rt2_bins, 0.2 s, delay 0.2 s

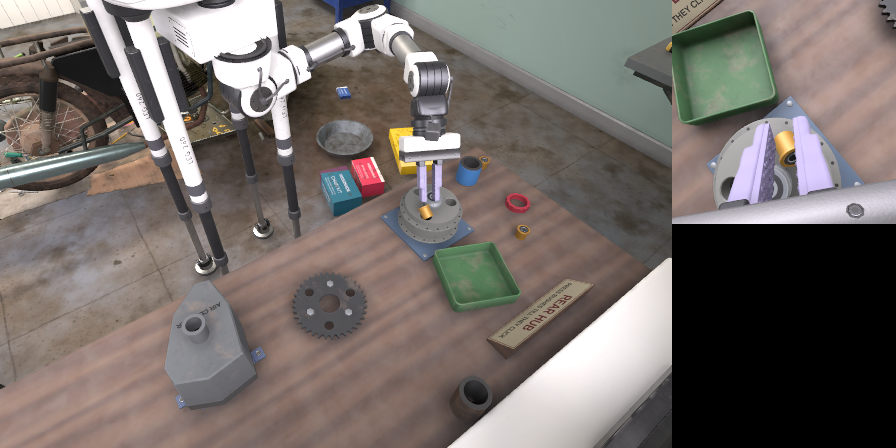R 703 116 143, 46 -32 -83, -57 -82 0, 16. Base. Camera 1015 -418 740, -49 43 -76, 66 75 0

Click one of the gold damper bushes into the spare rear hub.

0 127 128 127 131 119 130 176 128 128 128
